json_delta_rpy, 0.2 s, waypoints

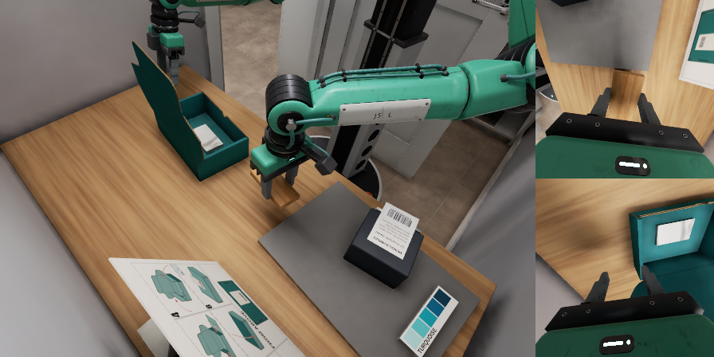R 615 -186 131, 20 14 -97, -7 99 13, 60. L 588 296 138, -1 1 -100, 100 0 -1, 49. Base. Camera 849 575 642, -40 -48 -78, -81 58 6

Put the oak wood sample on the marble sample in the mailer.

{"right": {"position": {"x": 0.0, "y": -0.2, "z": -0.1}, "rotation": {"roll": 0.1, "pitch": 0.0, "yaw": 0.0}}, "left": {"position": {"x": -1.6, "y": -60.0, "z": -0.4}, "rotation": {"roll": 0.0, "pitch": 0.1, "yaw": 0.5}, "grip": 0.36}, "base": {"forward": -0.1, "left": -0.1, "turn_left": 0.0}}
